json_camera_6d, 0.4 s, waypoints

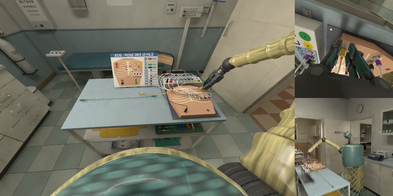R 502 -99 858, -38 64 67, 7 74 -67, 21. Base. Head -8 47. Camera 1452, 0 -68 -73
{"arm": {"position": [0.502, -0.099, 0.858], "rotation": [0.923, 0.208, 0.325, 0.068, 0.741, -0.668], "gripper": 0.021}, "base": [0.000, 0.000, 0.000], "head": [-0.137, 0.820]}

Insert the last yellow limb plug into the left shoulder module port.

{"arm": {"position": [0.504, -0.109, 0.846], "rotation": [0.922, 0.213, 0.322, 0.065, 0.737, -0.673], "gripper": 0.021}, "base": [0.000, 0.000, 0.000], "head": [-0.138, 0.820]}
